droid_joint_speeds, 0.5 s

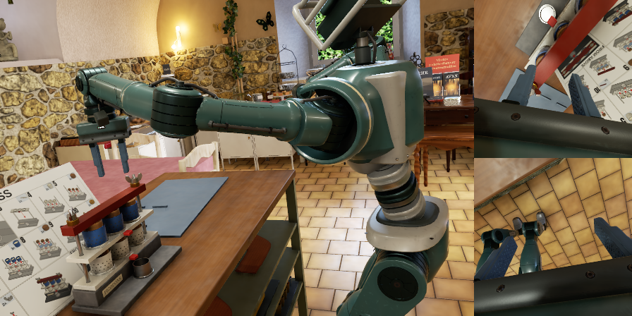R joints -28 116 18 125 102 -67 43, 349 -330 982, 0 0 -100, 0 -100 0, 110. L joints 116 56 -104 72 -79 102 -35, 509 418 1125, 0 0 -100, 77 64 0, 48. Torso joints 412. Base. Camera -255 984 1341, 56 -79 -25, -83 -55 -13

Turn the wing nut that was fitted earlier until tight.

[0.00, 0.00, 0.00, 0.00, 0.00, 0.00, 0.00, 0.00, 0.09, 0.13, -0.12, -0.12, -0.03, 0.00, 1.73, 0.57, 0.001, 0.000, 0.000, 0.000]
